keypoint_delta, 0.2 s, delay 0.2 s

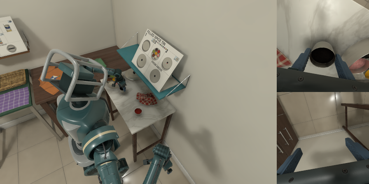R 143 880 265, 14 99 9, -51 0 86, 110. L -145 1027 977, 11 99 9, -66 1 75, 60. Base. Camera 1084, 1 74 67, 100 -1 0

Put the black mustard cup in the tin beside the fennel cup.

R500500500 L459450526503499497497500505 B500500500
